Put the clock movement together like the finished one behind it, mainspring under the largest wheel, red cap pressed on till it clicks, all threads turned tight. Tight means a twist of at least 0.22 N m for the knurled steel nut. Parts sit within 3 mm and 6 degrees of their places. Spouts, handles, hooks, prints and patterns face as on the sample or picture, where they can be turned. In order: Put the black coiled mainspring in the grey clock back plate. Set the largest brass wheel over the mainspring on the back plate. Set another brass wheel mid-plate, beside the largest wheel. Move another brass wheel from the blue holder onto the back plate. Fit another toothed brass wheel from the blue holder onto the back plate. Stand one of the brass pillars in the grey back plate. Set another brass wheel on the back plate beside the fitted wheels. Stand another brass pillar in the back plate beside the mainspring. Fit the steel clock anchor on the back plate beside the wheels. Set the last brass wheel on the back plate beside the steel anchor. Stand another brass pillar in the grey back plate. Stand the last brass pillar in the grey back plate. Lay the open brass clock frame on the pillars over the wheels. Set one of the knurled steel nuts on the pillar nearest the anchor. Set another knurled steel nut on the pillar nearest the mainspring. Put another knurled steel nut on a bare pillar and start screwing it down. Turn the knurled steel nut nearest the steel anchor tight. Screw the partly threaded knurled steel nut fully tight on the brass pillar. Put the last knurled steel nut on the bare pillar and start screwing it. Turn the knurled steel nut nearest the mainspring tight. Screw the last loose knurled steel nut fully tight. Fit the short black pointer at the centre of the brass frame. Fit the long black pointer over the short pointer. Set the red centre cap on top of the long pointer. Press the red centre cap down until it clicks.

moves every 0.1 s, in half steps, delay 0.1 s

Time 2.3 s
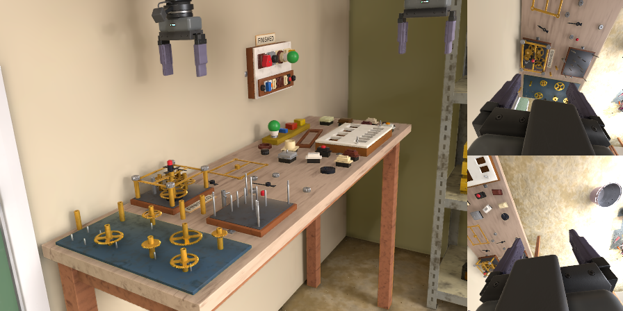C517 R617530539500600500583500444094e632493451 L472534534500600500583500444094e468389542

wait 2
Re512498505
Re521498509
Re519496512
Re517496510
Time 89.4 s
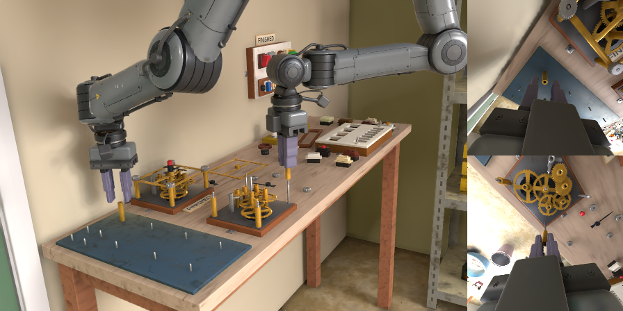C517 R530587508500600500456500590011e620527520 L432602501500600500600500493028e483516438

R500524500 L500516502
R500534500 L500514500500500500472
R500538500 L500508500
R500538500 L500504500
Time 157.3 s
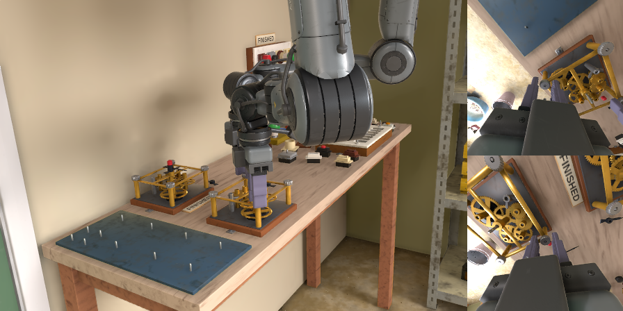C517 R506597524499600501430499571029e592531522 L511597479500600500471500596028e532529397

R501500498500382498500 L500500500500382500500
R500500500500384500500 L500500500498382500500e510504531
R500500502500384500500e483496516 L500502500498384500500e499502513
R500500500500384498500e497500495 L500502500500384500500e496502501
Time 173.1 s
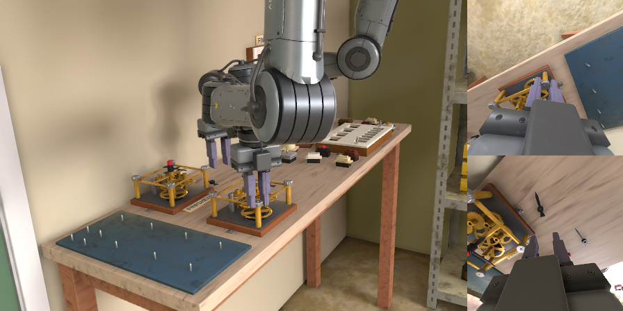C517 R488599551501600500579499561031e574528526 L511598479500600500406500467019e521530401

R480524530498398500500e464480554
R482524529500408500500
R485526524500420500500
R488528517500440500500
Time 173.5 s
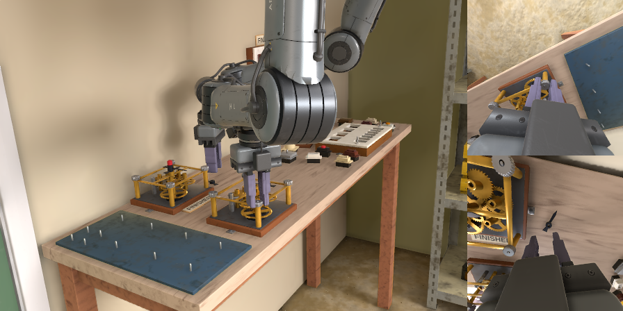C517 R484605558500600500509500600031e564522540 L511598479500600500406500467019e521530401

R491526513500460500500
R496516507498478500500
hold
hold
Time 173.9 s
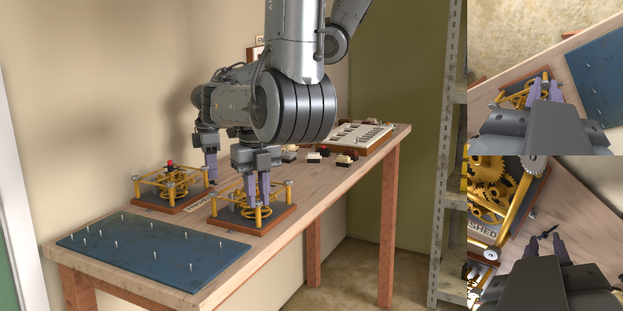C517 R482609561500600500482500598031e560520544 L511598479500600500406500467019e521530401

hold
hold
R501514498 L500500500500516500500e498500499
R501526498 L500500500500530500510e498500499
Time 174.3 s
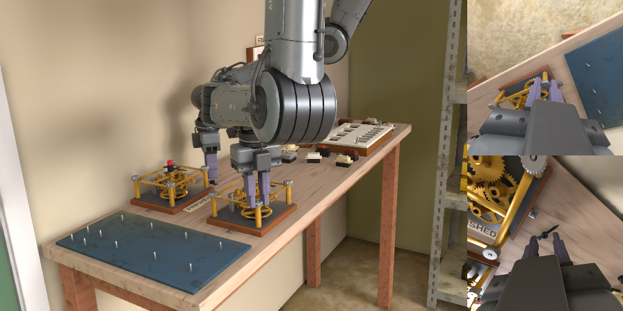C517 R482610561500600500482501598031e560519544 L511598479500600500404500471020e521530401

R500522498 L500500500500524500508
R498512500502500501469
R500506500
R502504500500500500500
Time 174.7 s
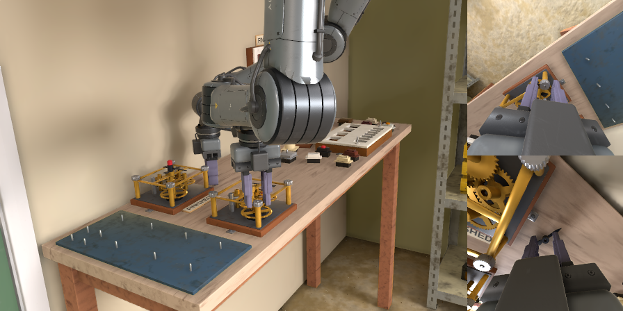C517 R482614560500600501482499598031e559519544 L511598479500600500402500481029e521530402

hold
L500496500500498500500
L498478500500490500500
L493460496500474500522e595500510
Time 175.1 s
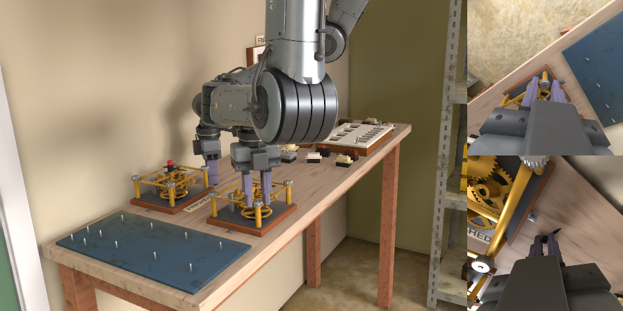C517 R482614560500600500482500598014e559519544 L510595479500600500402500478028e526530403

L486464487500442500500e588494497
L476474477500412500500
L470484477500398500500
L472492478498396500500
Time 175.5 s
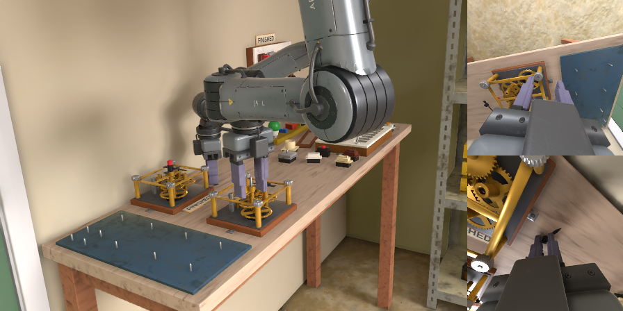C517 R482614560500600500482500598014e559519544 L507590476500600500424501435049e539529402

L472498478498398500500
L470502479500398502500
L470504479500398502500
L472506478500400500500
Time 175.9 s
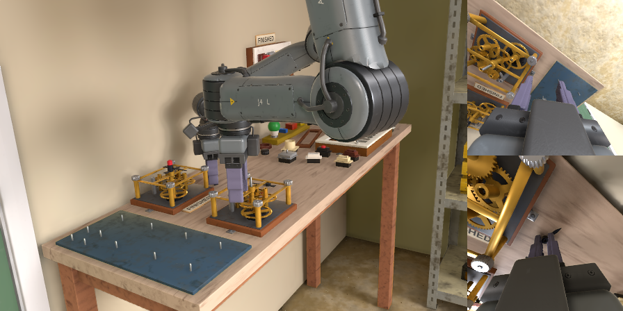C517 R482614560500600500482500598014e559519544 L500589472500600500493500400050e542528397

L475510481500406500500
L477512483500418500500
L482514486500432500500
L487516489500446500500
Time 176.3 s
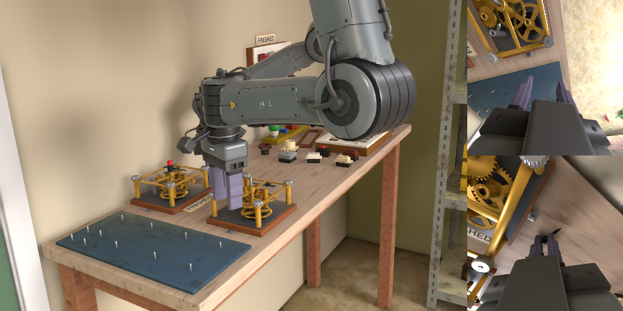C517 R482614560500600500482500598014e559519544 L495592467500600500557500418050e543526394

L492510494500470502500
hold
L498500500500500500500
hold
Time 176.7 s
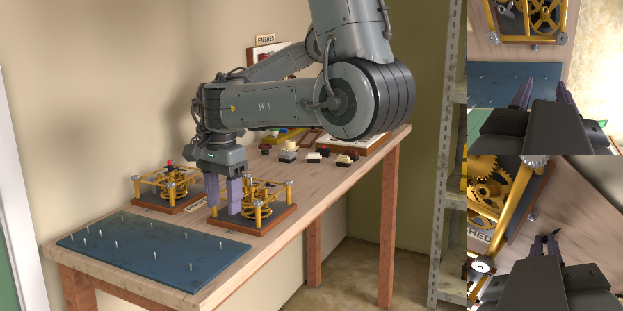C517 R482614560500600500482500598014e559519544 L494593466500600500572500431050e542526392

hold
R501476494500504500500
R504452484500508500500
R516440465500520500500
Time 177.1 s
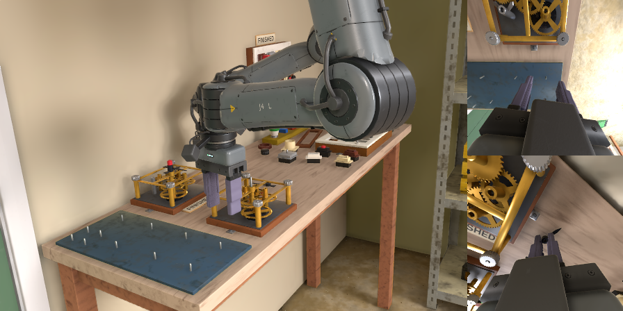C517 R482610559500600500484500599014e560520543 L494594466500600500572500430050e542526393

R527436444500534500500
R535440425500544498500
R540450418500550498500
R540460412500552498500
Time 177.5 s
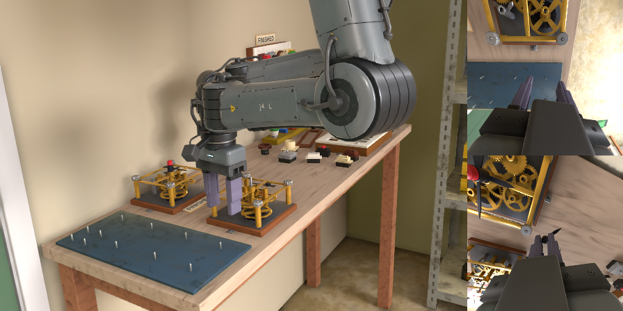C517 R488597547500600500511500599014e572527532 L494594466500600500572500430050e542526393

R543466407500554500500
R543470405500556500500
R543476407498556500500
R543480407498556499500
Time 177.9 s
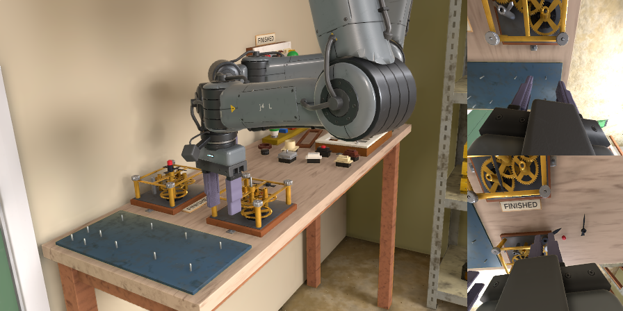C517 R497589527500600500550500587014e585531519 L494594466500600500572500430050e542526393

R542484409500554498500
R537490417500548500500
R532498430500542500500
R522504449500532500500
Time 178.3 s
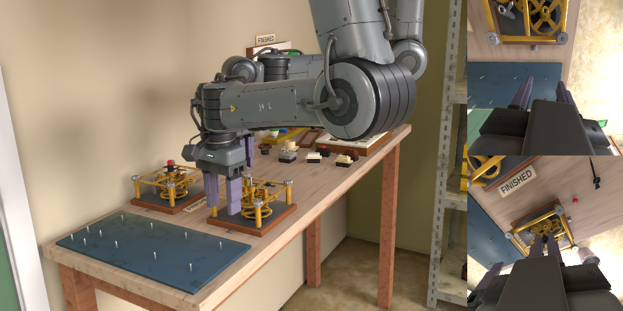C517 R506587508500600500579500561014e595531517 L494594466500600500572500430050e542526393

R515506468500520500500
R507504486
R501502496498502500500
hold
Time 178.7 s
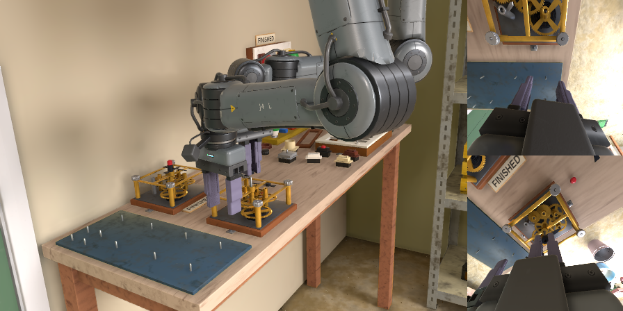C517 R509588502500600500587500550014e598531518 L494594466500600500572500430050e542526393

hold
hold
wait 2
R500504500
R498508500
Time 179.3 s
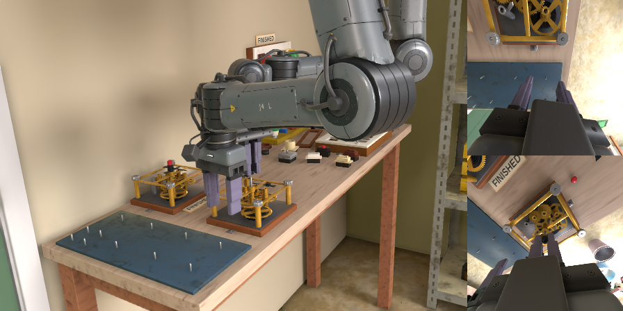C517 R509588501500600500587500550014e598531517 L494594466500600500572500430050e542526393

R499512502
R500516500
R502524500
R500532500 L500500500
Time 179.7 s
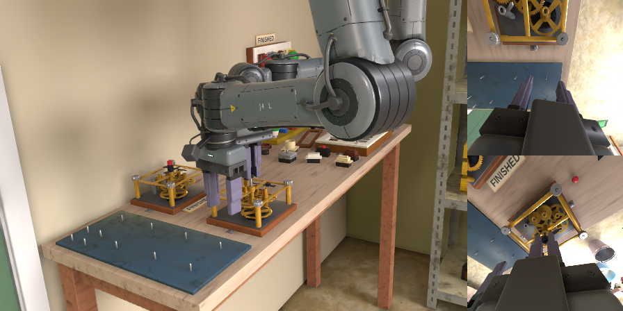C517 R508590502500600500587500550014e598531518 L494594466500600500572500430050e542526393

R500536500
R500536502
R500534502
R500530502
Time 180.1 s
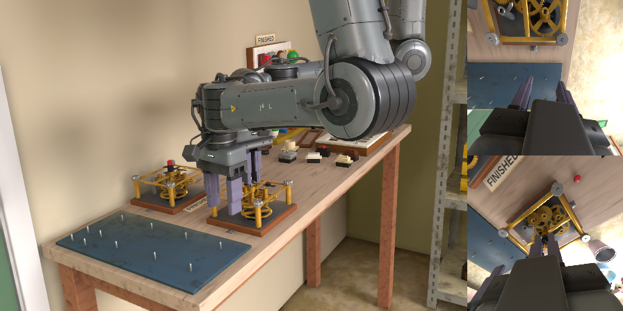C517 R508594502500600500587500550014e597531518 L494594466500600500572500430050e542526392

hold
hold
R500514500
R500510500
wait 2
R500520500
R500530500
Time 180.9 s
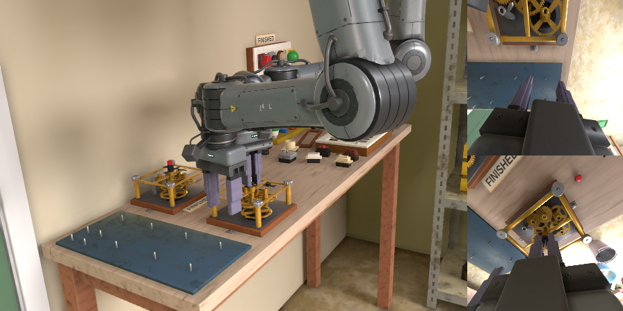C517 R508594502500600500587500550014e597531518 L494594466500600500572500430050e542526393

R500532502
R500528502
R500530502
R500528502
R500520502
R500512502
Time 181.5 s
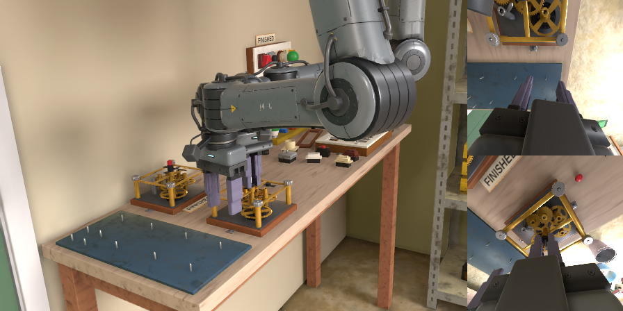C517 R508595502500600500587500550014e597531518 L494594466500600500572500430050e542526392

R500506502
R500502502 L500498500
hold
hold
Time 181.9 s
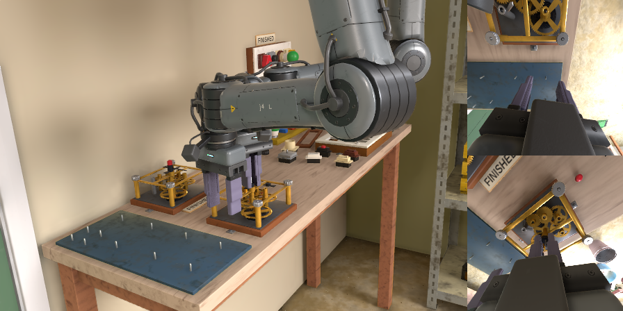C517 R508595502500600500587500550014e597531518 L494593466500600500572500430050e542526393

hold
R500500502500500500510
R500500502500500500509
hold
hold
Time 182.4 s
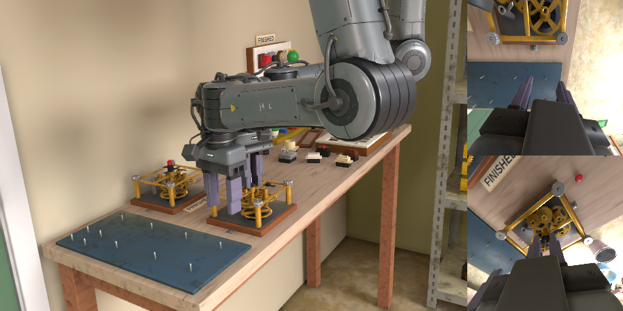C517 R508595502500600500587500550024e597531518 L494593466500600500572500430050e542526393

R500488500
R501466504500502500500
R505458521500508500507
R512466549500516500500
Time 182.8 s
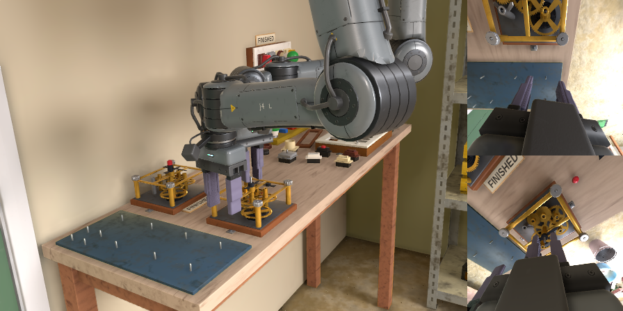C517 R509590503500600500587500549023e598531518 L494593466500600500572500430050e542526393

R518484574502526500500
R524504591502532500500
R524522599500534500500
R526536599500534500500
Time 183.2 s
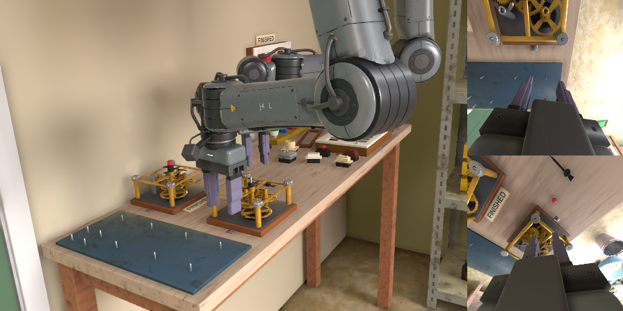C517 R514589523500600500596500527030e604531517 L494593466500600500572500430050e542526393

R523544595500534500500
R523552593500534500500
R521554584502530500500
R519554567502524500500
